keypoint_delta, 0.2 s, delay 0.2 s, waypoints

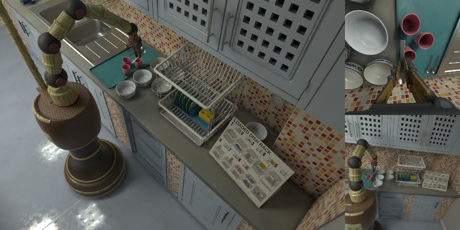R -250 1265 1558, 5 97 25, -73 -14 67, 12. Base. Camera 1424, 0 79 61, 100 0 0

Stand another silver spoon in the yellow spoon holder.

R509495383502490535517492517 B499500500
